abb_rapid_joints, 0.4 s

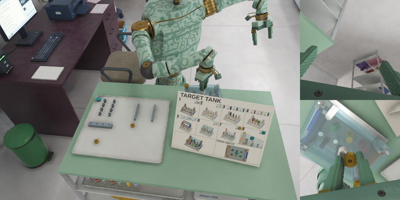R joints 90 26 -72 94 133 -133 -82, 500 -107 164, -1 0 -100, 30 -95 0, 23. L joints 135 85 -110 127 119 -102 74, 428 378 231, 38 0 -92, 0 100 0, 110. Torso joints 307. Base. Camera 1189 -738 1056, -62 28 -73, 49 87 -8
T_ROB_R: MoveAbsJ [90.2,25.6,-72.3,94.1,132.8,-132.6,-82.0], vmax, fine, tool0;
T_ROB_R: g_MoveTo 22.5;
T_ROB_L: MoveAbsJ [135.2,84.8,-110.1,127.3,119.1,-101.8,74.2], vmax, fine, tool0;
T_ROB_L: g_MoveTo 110.0;
Set_torso [306.9];
Set_base [0.0,0.0,0.0];

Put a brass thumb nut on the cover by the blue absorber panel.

T_ROB_R: MoveAbsJ [88.3,13.4,-66.6,75.4,126.5,-137.3,-103.4], vmax, fine, tool0;
T_ROB_R: g_MoveTo 0.0;
T_ROB_L: MoveAbsJ [135.2,84.9,-110.1,127.3,119.1,-101.7,74.1], vmax, fine, tool0;
Set_base [0.0,-0.1,0.0];
